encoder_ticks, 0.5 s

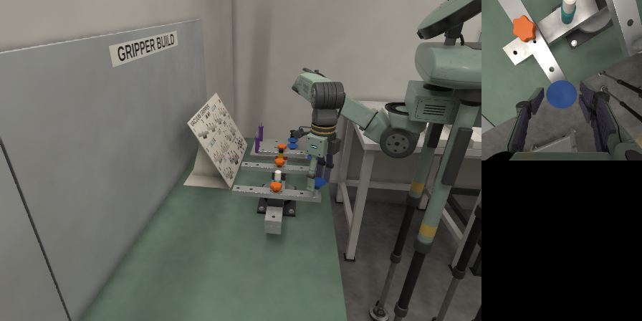R joints 13 113 -70 118 -60 96 131, 455 304 189, 0 0 -100, -34 -94 0, 62. Torso joints 611. Base. Camera 389 1102 644, 31 -84 -45, -94 -35 -1
2195,3329,1256,3389,1362,3138,3535,62,611,0,0,2048

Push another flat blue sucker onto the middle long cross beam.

2200,3341,1295,3361,1388,3176,3525,62,612,0,0,2048
